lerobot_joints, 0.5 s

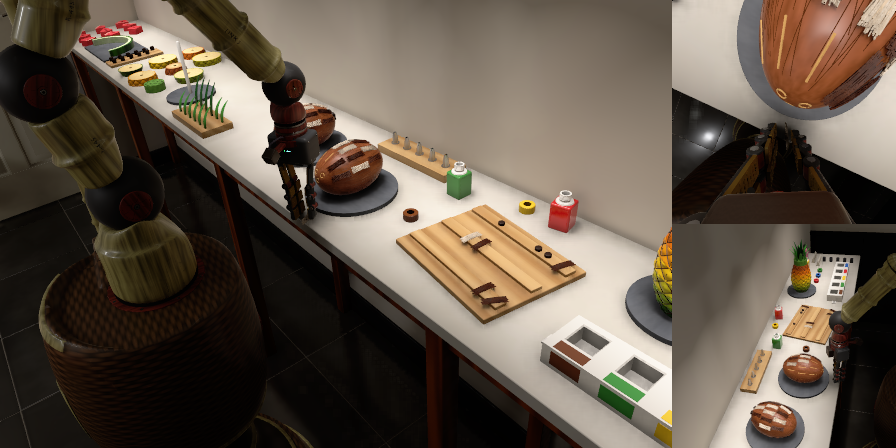R joints -9 -17 39 122 0 36 -29, 363 56 878, 0 0 -100, 62 -78 0, 22. Torso joints 129. Base. Camera 48 -921 1510, 30 77 -55, 90 -43 -11
{"j1.pos": -9.5, "j2.pos": -16.9, "j3.pos": 39.0, "j4.pos": 121.8, "j5.pos": 0.0, "j6.pos": 35.8, "j7.pos": -29.2, "grip.pos": 17, "t1.pos": 128.9, "forward.pos": 0.0, "left.pos": 0.0, "turn_left.pos": 0.0}

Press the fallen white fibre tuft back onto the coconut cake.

{"j1.pos": -10.4, "j2.pos": -17.3, "j3.pos": 39.1, "j4.pos": 122.4, "j5.pos": 0.0, "j6.pos": 35.5, "j7.pos": -28.3, "grip.pos": 17, "t1.pos": 128.9, "forward.pos": 0.0, "left.pos": 0.0, "turn_left.pos": 0.0}
